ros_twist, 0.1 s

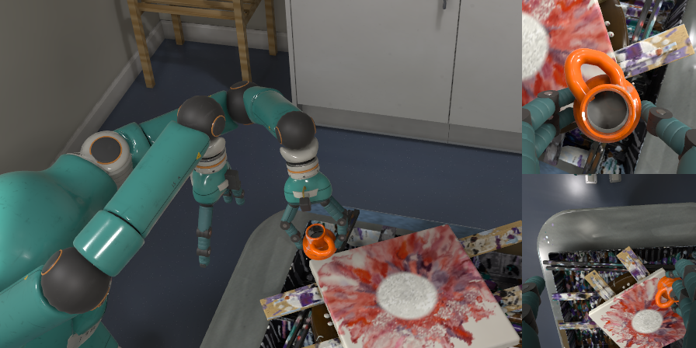R 439 28 376, 0 0 -100, 0 100 0, 126, tips 0 -75 146, 12 74 147, -12 74 147. L 563 191 201, 22 -26 -94, -96 -22 -16, 59, tips 0 37 145, 12 -38 147, -12 -40 147. Camera 872 -807 1339, -28 68 -67, 95 31 -8

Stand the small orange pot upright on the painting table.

right_twist: {linear: {x: 0.000, y: 0.000, z: 0.000}, angular: {x: 0.00, y: 0.00, z: 0.00}}
right_gripper: {position: 0.126}
right_thumb: {thumb_x: 0.000, thumb_y: 0.000, thumb_z: 0.000}
right_index: {index_x: 0.000, index_y: 0.000, index_z: 0.000}
right_middle: {middle_x: 0.000, middle_y: 0.000, middle_z: 0.000}
left_twist: {linear: {x: -0.228, y: 0.015, z: -0.068}, angular: {x: -0.27, y: 0.21, z: -0.26}}
left_gripper: {position: 0.044}
left_thumb: {thumb_x: 0.000, thumb_y: 0.000, thumb_z: 0.000}
left_index: {index_x: 0.000, index_y: 0.000, index_z: 0.000}
left_middle: {middle_x: 0.000, middle_y: 0.000, middle_z: 0.000}
